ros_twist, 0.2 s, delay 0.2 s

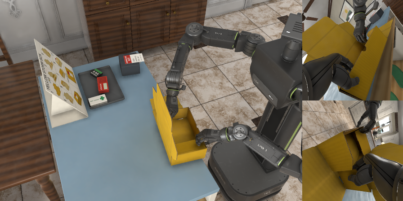R 576 -122 867, 43 -1 -90, 9 100 4, 0, tips 10 34 104, 17 44 105, 5 43 105, -10 42 102, -25 41 92. L 497 93 890, 34 -13 -93, -71 62 -34, 19, tips 13 -26 103, 17 -56 104, 3 -58 104, -10 -59 103, -24 -56 92. Base. Camera 1000 731 2046, -24 -62 -74, -93 37 -1

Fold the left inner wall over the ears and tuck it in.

right_twist: {linear: {x: 0.000, y: 0.002, z: 0.000}, angular: {x: 0.00, y: 0.00, z: 0.00}}
right_gripper: {position: 0.000}
right_thumb: {thumb_x: 0.000, thumb_y: 0.000, thumb_z: 0.000}
right_index: {index_x: 0.000, index_y: 0.000, index_z: 0.000}
right_middle: {middle_x: 0.000, middle_y: 0.000, middle_z: 0.000}
right_ring: {ring_x: 0.000, ring_y: 0.000, ring_z: 0.000}
right_little: {little_x: 0.000, little_y: 0.000, little_z: 0.000}
left_twist: {linear: {x: 0.008, y: 0.007, z: -0.003}, angular: {x: 0.03, y: -0.01, z: -0.16}}
left_gripper: {position: 0.060}
left_thumb: {thumb_x: 0.001, thumb_y: 0.057, thumb_z: 0.001}
left_index: {index_x: 0.000, index_y: -0.059, index_z: -0.003}
left_middle: {middle_x: 0.000, middle_y: -0.059, middle_z: -0.003}
left_ring: {ring_x: -0.004, ring_y: -0.055, ring_z: 0.001}
left_little: {little_x: 0.004, little_y: -0.049, little_z: -0.004}
cmd_vel: {linear: {x: 0.000, y: 0.000}, angular: {z: 0.00}}
